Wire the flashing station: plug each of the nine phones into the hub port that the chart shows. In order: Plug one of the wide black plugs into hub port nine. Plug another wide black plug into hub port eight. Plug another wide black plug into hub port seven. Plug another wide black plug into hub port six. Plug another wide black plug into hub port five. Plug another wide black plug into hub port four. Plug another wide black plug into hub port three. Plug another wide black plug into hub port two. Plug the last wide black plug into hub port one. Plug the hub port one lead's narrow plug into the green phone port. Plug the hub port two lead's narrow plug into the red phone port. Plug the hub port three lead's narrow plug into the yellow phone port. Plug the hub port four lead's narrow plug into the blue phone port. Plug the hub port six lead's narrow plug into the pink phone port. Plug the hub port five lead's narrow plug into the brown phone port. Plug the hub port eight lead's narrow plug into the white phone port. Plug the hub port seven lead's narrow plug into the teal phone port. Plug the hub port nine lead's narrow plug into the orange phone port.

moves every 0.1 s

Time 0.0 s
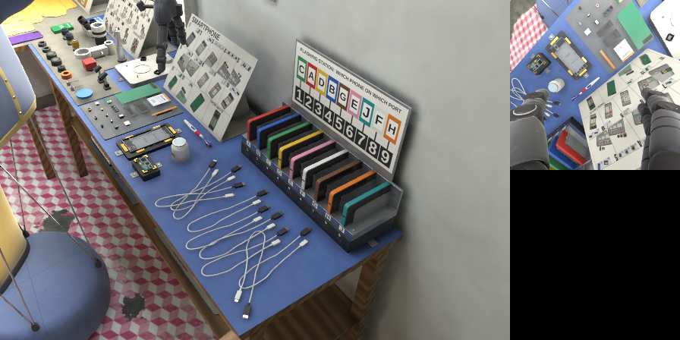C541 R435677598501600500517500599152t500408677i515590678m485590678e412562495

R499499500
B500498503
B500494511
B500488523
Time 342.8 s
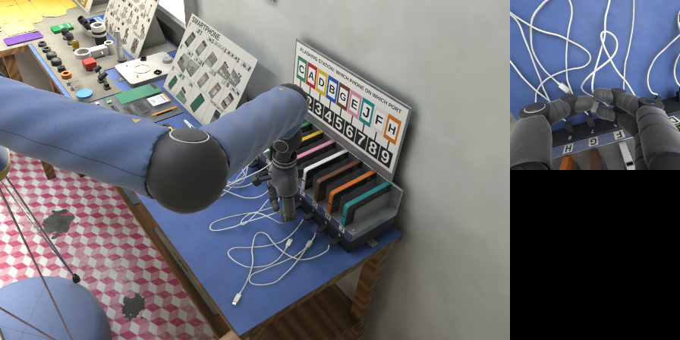C541 R520730479503600507472494596001t500486659i515506661m485513661e473608383

R512476494506485499500
R512476495506485499500
R512476496506485498500
R512477496506485498500e493494489
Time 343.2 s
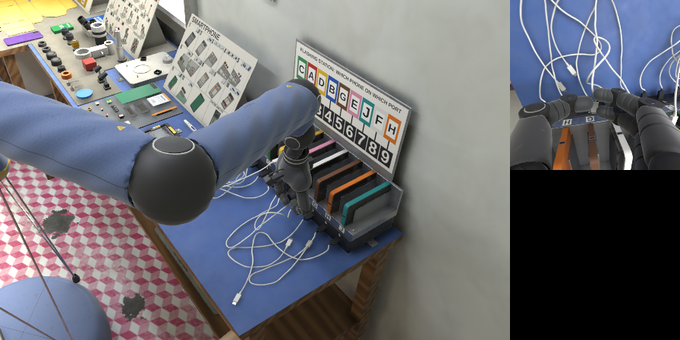C541 R526721477502599516452487586001t500486659i515506661m485513661e469606376

R513481497505486499500
R515490503504491499500
R514499507
R508502506
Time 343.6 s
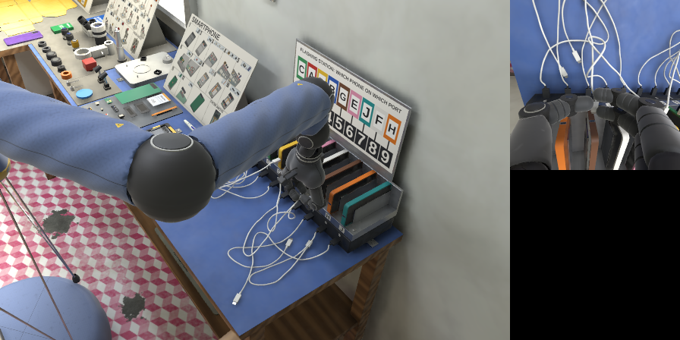C541 R532718479501598521442483580001t500486659i515506661m485513661e469605376

R502500503
hold
hold
R499498500500500499500
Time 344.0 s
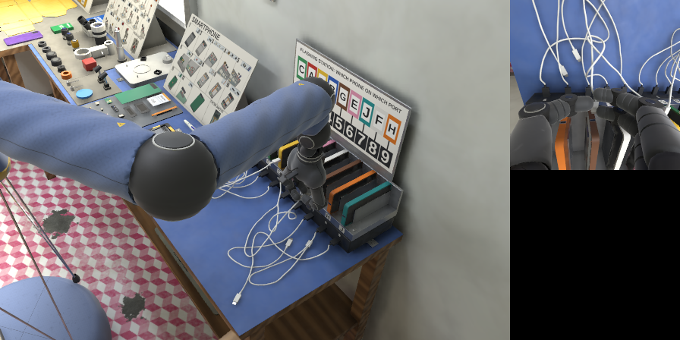C541 R532718479501598521443483580001t500486659i515506661m485513661e469605376

R503499502500500494500
R507499504501499490500
R506499504501499492500
R504499503
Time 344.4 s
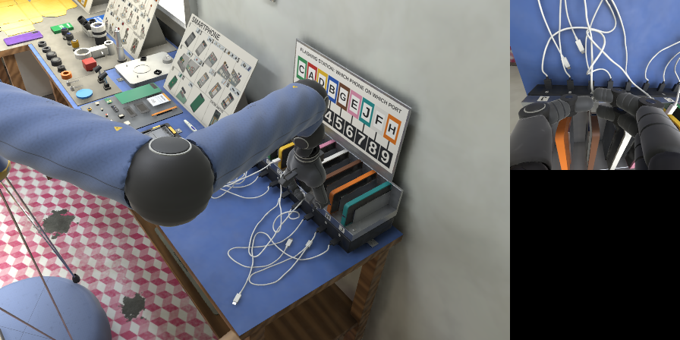C541 R535719480510597522440488579001t500486659i515506661m485513661e468605374

R504501504
R504502504
hold
hold
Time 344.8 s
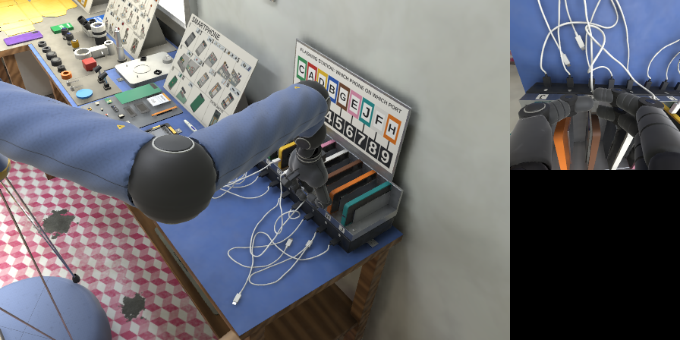C541 R536720481510597522440488579001t500486659i515506661m485513661e469606376

hold
R500498501t500513492i500489493m500488493
R501498502i500488493
R501498503m500487493
R502498503t500514492
hold
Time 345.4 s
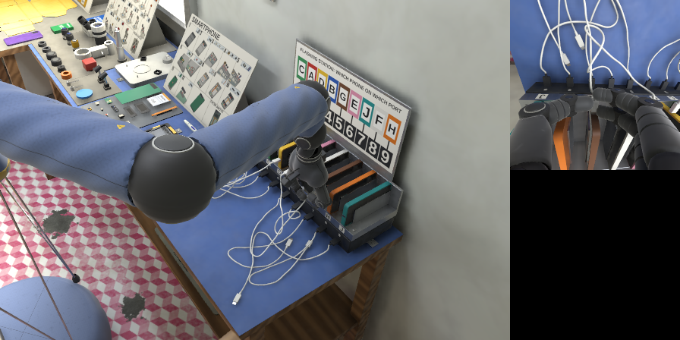C541 R536720481511597522440488579001t500486659i515505661m485513661e469606376

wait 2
R502498502t500515491i500488492m500486493
R502498503m500486492
R503498504
R504498504i500487491
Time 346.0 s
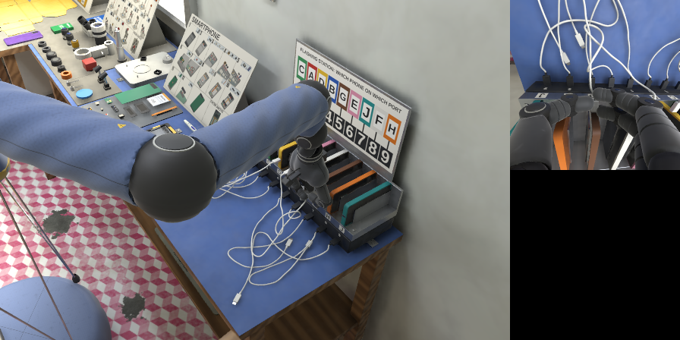C541 R537720482510597522440488579000t500487659i515505661m485514661e469606377

R504498504
R503498504
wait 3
R501498502t500514491i500489492
R499498501t500508495i500496495m500492495
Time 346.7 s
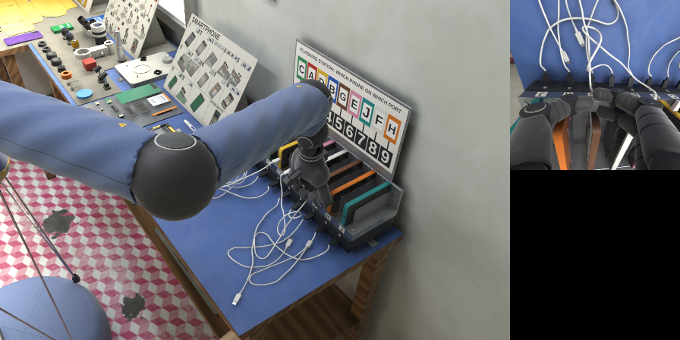C541 R538720482510597522440488579000t500487659i515506661m485514661e470606377

Rt500499499i500506498m500500498
Rt500495500i500511499m500503499
R499497501t500494500i500510499m500504499
Rt500494501i500508500
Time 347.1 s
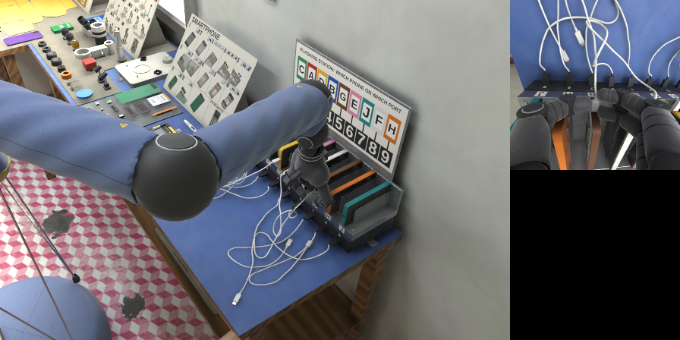C541 R538720482511597522440488579010t500483658i515515660m485516660e470606377

Rt500498500i500503500m500502500
Ri500500501
Rt500501500i500499500
hold
R496493498t500499500i500501499m500501500
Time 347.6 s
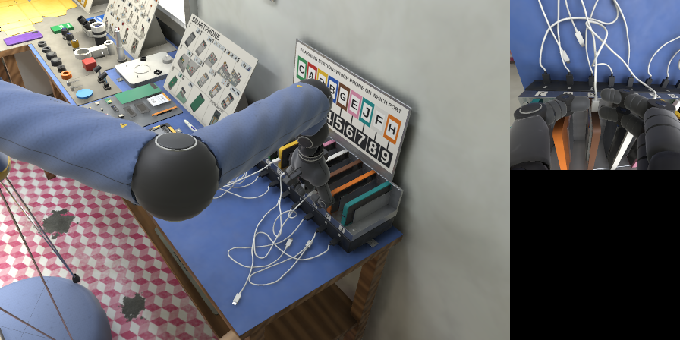C541 R538720482510597522440488579014t500481659i515518660m485517660e470606377

R491483495i500501500e496494494
R487480489498499500500
R485488482496496501500
R487500477493493503500
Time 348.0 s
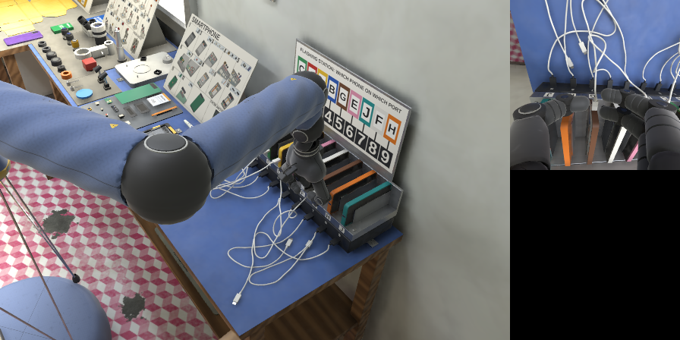C541 R533714477510598520438490578016t500480659i515518660m485518660e467603373

R495506478490491504500
R501510479488490503500
R502513479489489503500
R503518476492487502500
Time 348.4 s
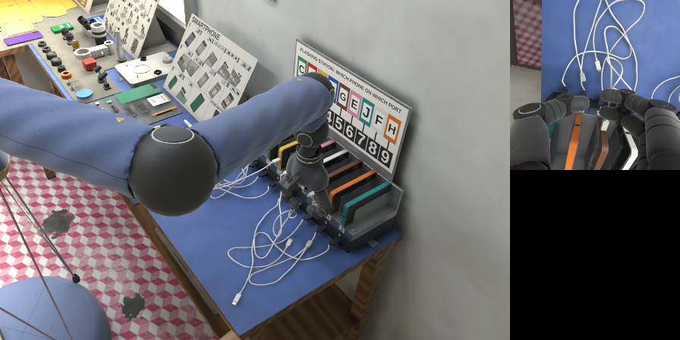C541 R533718468504600507428498569016t500480659i515518660m485518660e469603377

R505524474495485501500
R505526476498486500500e500506499
R504521483500489499500
R501513489500493499500
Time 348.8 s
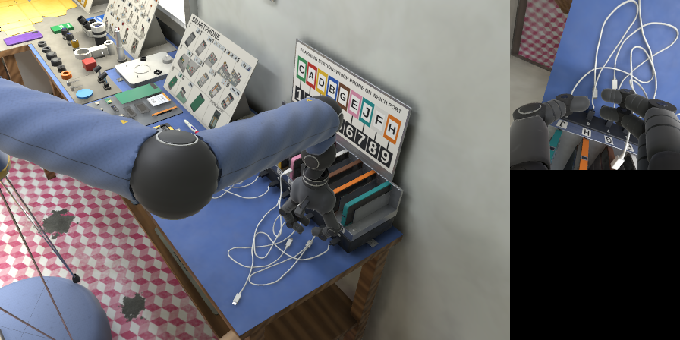C541 R536729458502600503416500554016t500480659i515518660m485518660e469605377

hold
R499499499
hold
hold
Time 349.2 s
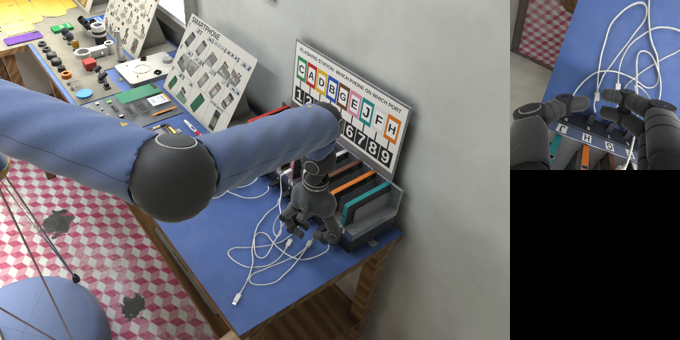C541 R536730457502600503415500552016t500480659i515518660m485518660e469605376

R508500495501499503500t500501500i500499500
R516504492502497506500t500504498i500497499m500497499
R515513496503498507500t500504500i500497500m500497500
R508522503503499506500t500503499i500497499m500497499
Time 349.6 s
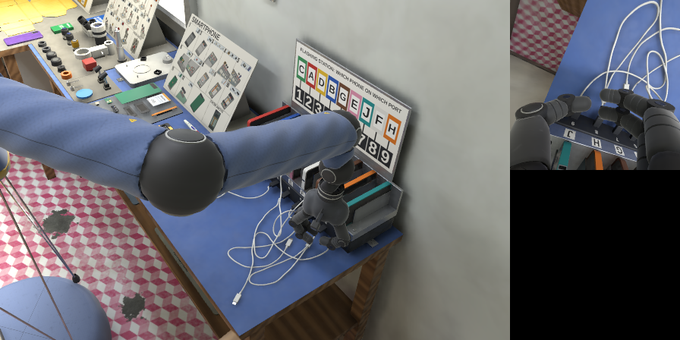C541 R541735455494600506414491550010t500483658i515516660m485516660e471606380

R502523505t500507496i500494497m500494497
R500518505501500500500t500499500i500499500m500499500
R498511503t500504499i500496499m500496499
R497506502t500498503i500501502m500501502
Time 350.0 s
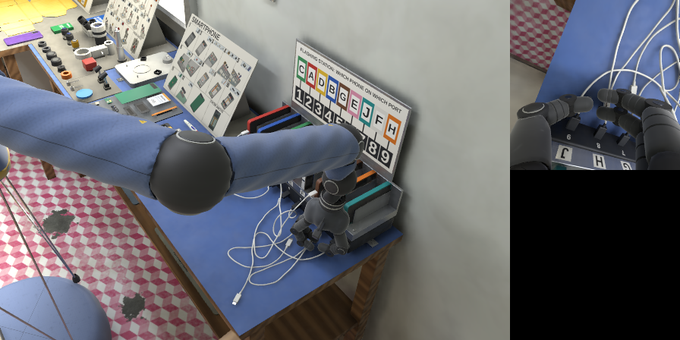C541 R541742457492599507414489549003t500486657i515512659m485513658e473610384

R496503502t500502500i500498500m500498500
R494502503t500498502i500501502m500501502
R493502504i500501501m500501501e502501503
R492502504e503500503
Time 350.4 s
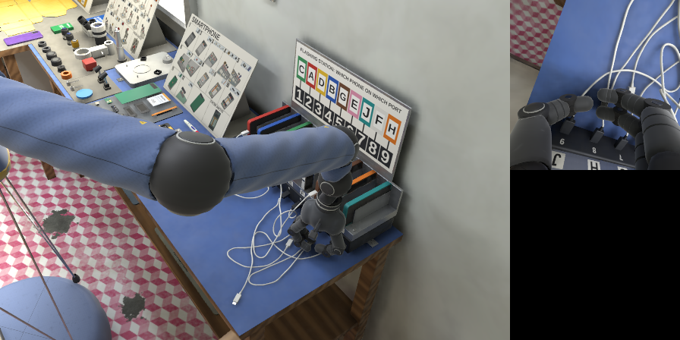C541 R540744458492599507414490549005t500485658i515513660m485513660e473611384

R492502504t500499501
R492501504
hold
R497499501m500501501
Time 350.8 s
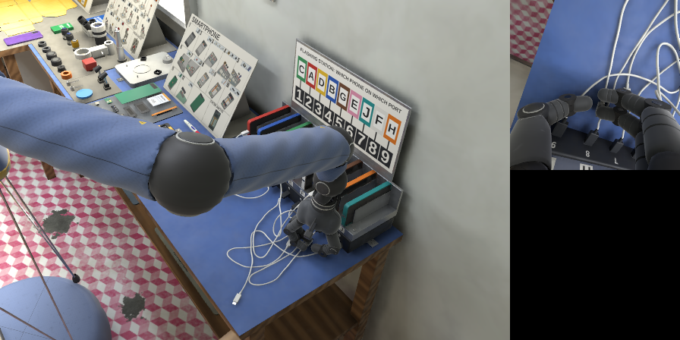C541 R537745459492599507414490550006t500484659i515513660m485513660e473611384

hold
Rm500502501
Rt500496500i500504500m500506501
R498498501499500499500t500495499i500505500m500507501
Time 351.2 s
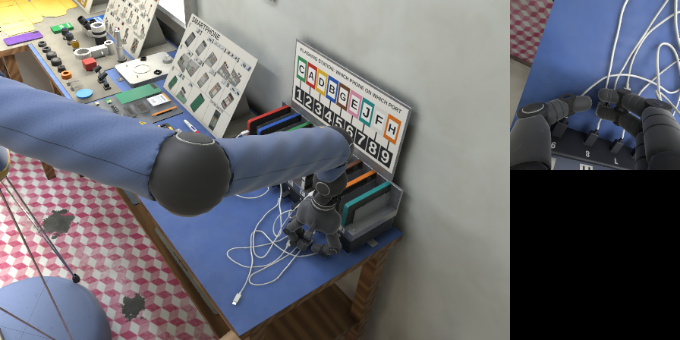C541 R537745459492599507414490550010t500482659i515515660m485515660e473611384

R497497502t500495499m500507501
R497497503499500498500t500496499m500506501
R497497503499500498500m500504500
R496498503499500498500t500499500m500502500
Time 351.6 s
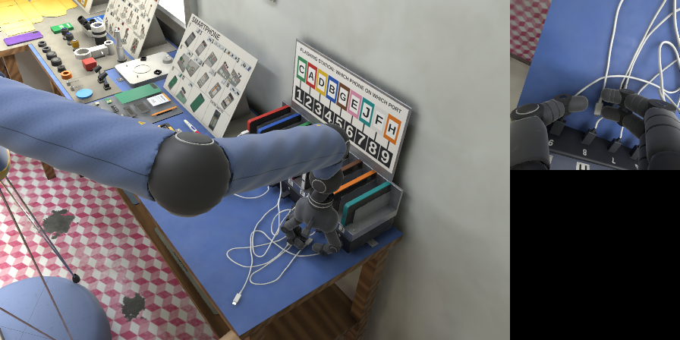C541 R537745460495600506414493550019t500478658i515518660m485521660e473610384

R495499504498500498500t500501500
R496500503498500497500m500499500
R498501501t500502500
R499502500499500498500t500502500m500499500
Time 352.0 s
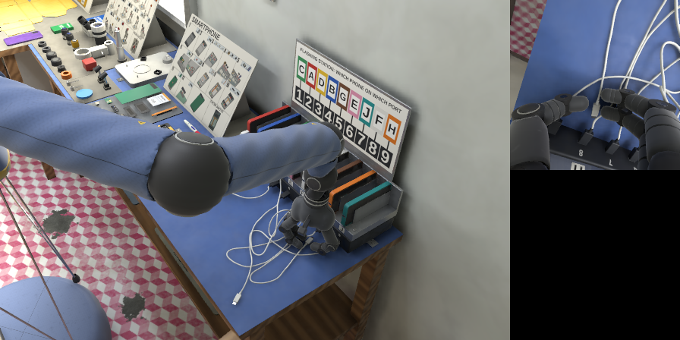C541 R536746461498600504414496550017t500479658i515518660m485520660e473610384

R498501500m500499500
R498500500499499499500
Rt500501501
Rm500499501
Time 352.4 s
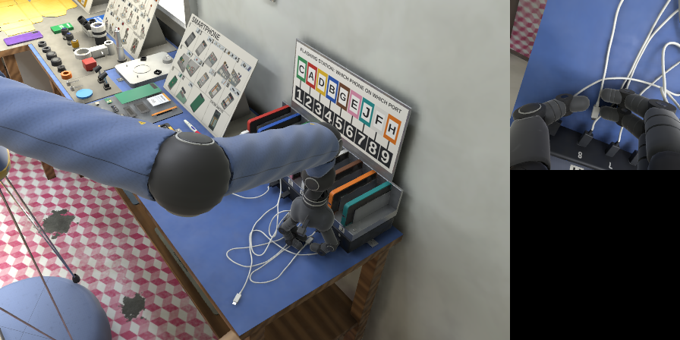C541 R536746461499600503413498549016t500480659i515518660m485519660e473610384

hold
Rt500501500
hold
hold
R500498500500502500500
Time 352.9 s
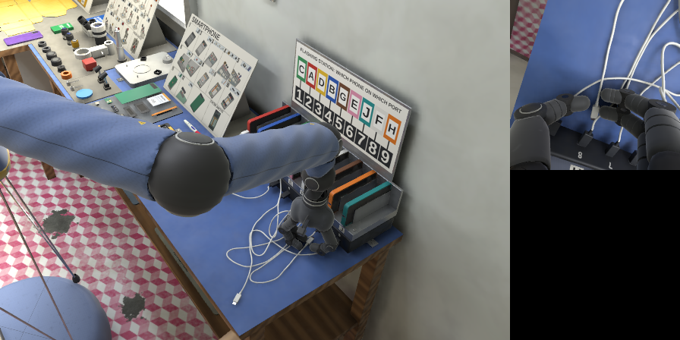C541 R536746460499600503413498549015t500481659i515518660m485518660e473610384

R502498500500505500500t500501499
R503498500500507500500m500501500
R503498501500507500500
R502499501500505500500m500500499
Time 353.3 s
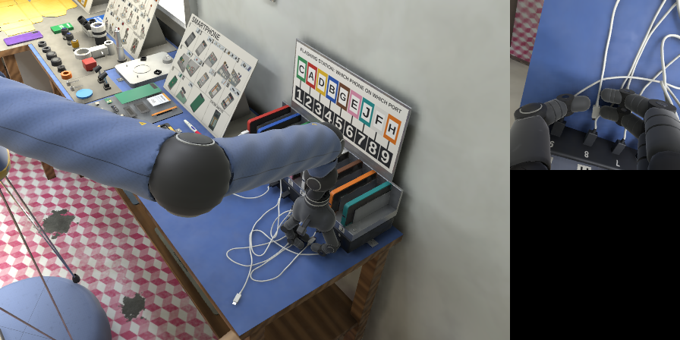C541 R537746460499600503418498557014t500481658i515518660m485519661e473611384

hold
Rt500499500
hold
hold
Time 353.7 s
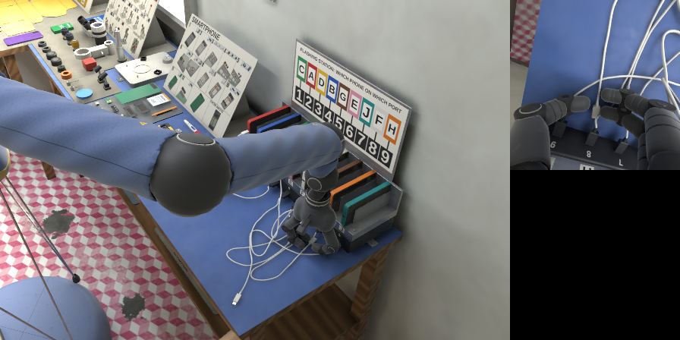C541 R538746461499600503419498558015t500481658i515518660m485519660e473611385

Rt500499501
Rt500504501i500495500m500495500
R498499501
R497499502t500505500i500495500m500495500
Rt500504500i500495500m500495500
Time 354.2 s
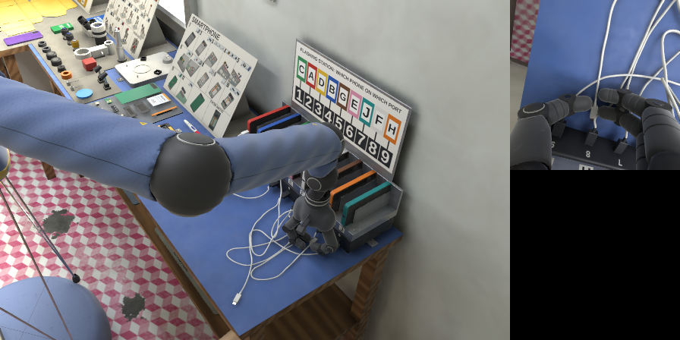C541 R537746461499600503419498558007t500485659i515514660m485515660e474611385

Rt500504500i500495500m500495500
Rt500504500i500495500m500495500
Rt500504500i500495500m500494500
Rt500504500i500495500m500498500
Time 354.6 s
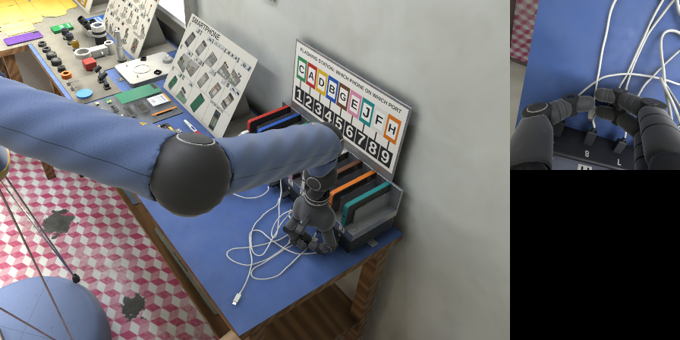C541 R537746461499600503419498558000t500489659i515508661m485511661e473611385

Rt500505499i500494499m500499499
R499499500t500506499
Rt500501499i500499499m500498499
Rt500502497i500498498m500496498
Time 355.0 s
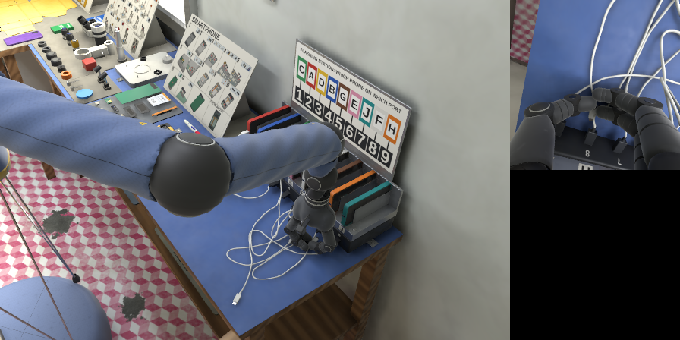C541 R537746461499600503419498558000t500491660i515505661m485512661e473611384

Rt500503497i500497498m500494498
R497499500
R496498499500499500500
R495498497500498500500
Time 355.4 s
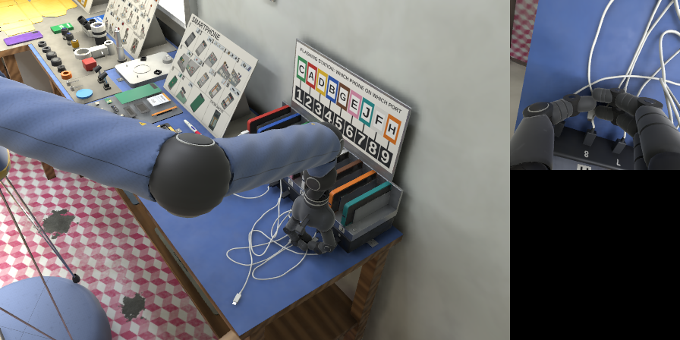C541 R537746461499600503418498558000t500490659i515505660m485511661e473611384

R494499496500498500500
R492499495500498500500m500496498
R492498495500498500500t500503498m500497498
R492499495500498500500t500504498
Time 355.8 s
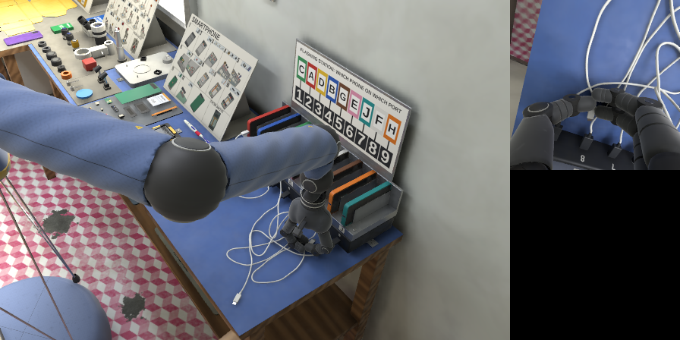C541 R534746459499600503417498555000t500490659i515504660m485510661e472611381

R493499496500498500500t500503498
R495499498m500497499
Rt500504498
hold
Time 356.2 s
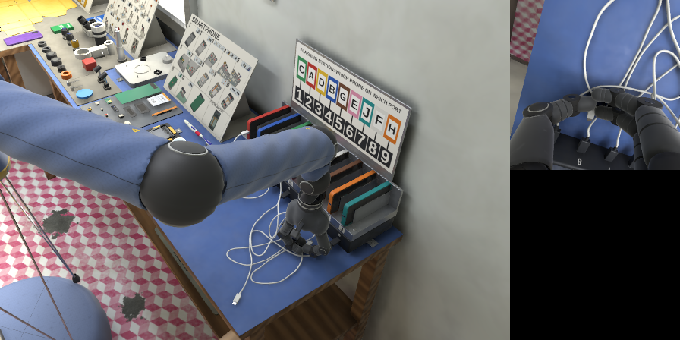C541 R533746458499600503416498554000t500490659i515504660m485511660e471611380

Rm500496498
hold
Rt500501498i500501499m500498498
R498499500t500495499i500508500m500503499
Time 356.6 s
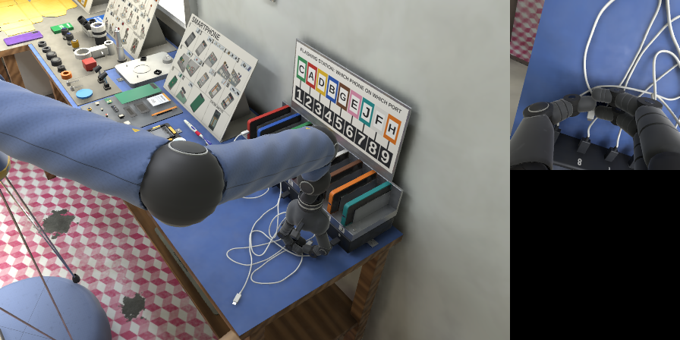C541 R533746458499600503416498554000t500490659i515504660m485511660e471611380

Rt500491500i500513501m500507500
Rt500491501i500512501m500508501
Rt500494500
Rt500497500m500504500
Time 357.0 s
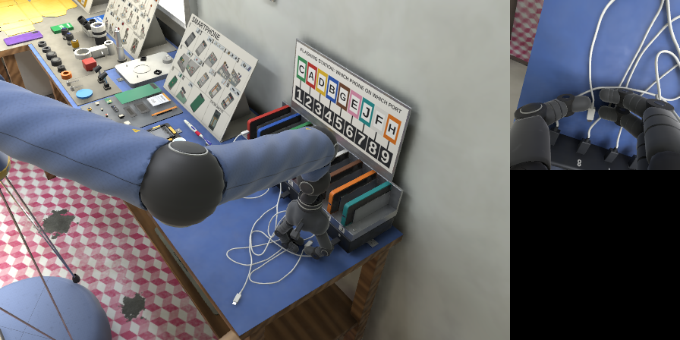C541 R533746458499600503416498554013t500481659i515517660m485517660e471611380

Rm500503500
hold
hold
hold
R500498500
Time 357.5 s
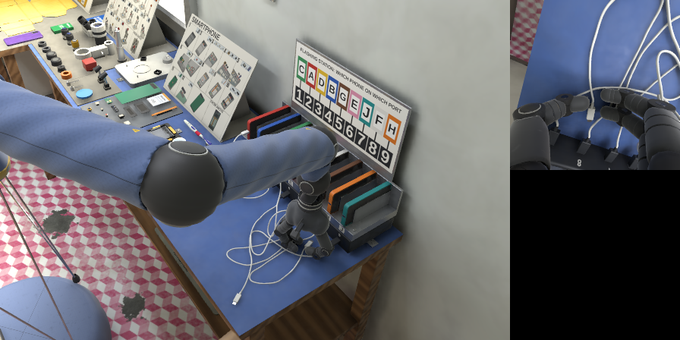C541 R533746458499600503416498554016t500480659i515518660m485519660e471611380

R502498500500499500500m500500501
R503498502500496500500m500499500
R503498504500495499500
R503498505500495499500
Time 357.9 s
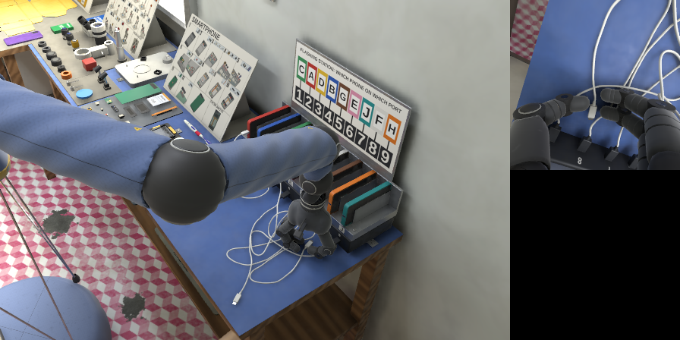C541 R534746458499600503413498550016t500480659i515518660m485519660e472611381

R503498505500495500500m500499500
hold
R500499501
R499499500t500501500
